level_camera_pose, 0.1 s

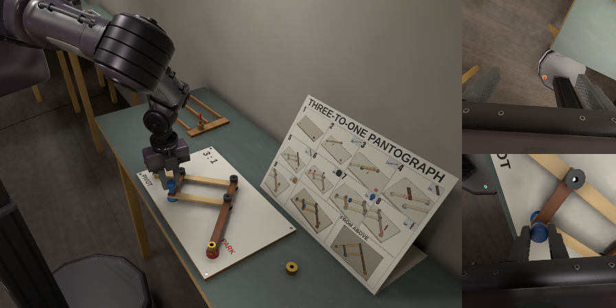R -172 632 722, 0 100 0, 90 0 44, 24. L -565 350 1271, 0 100 0, 79 0 -61, 110. Base. Camera 704, -1 60 80, 100 1 0
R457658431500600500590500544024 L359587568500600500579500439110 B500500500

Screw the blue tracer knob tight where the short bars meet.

R457658430500600500600500501000
